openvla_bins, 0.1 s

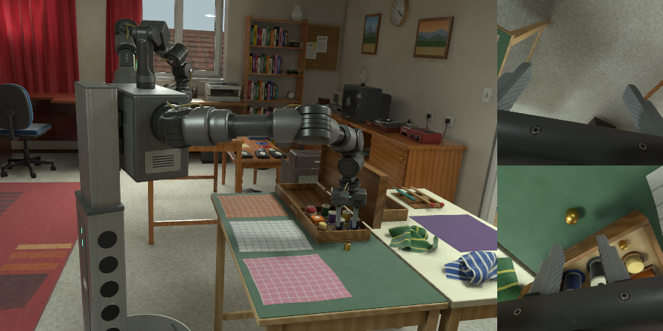R 326 193 1430, 0 94 33, -99 -5 16, 40. L -307 -229 1973, -5 96 27, -51 -26 82, 110. Base. Camera 642, 5 -96 -27

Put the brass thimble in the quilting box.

130 134 126 126 116 127 93 128 128 128 128 128 128 255 128 128 128
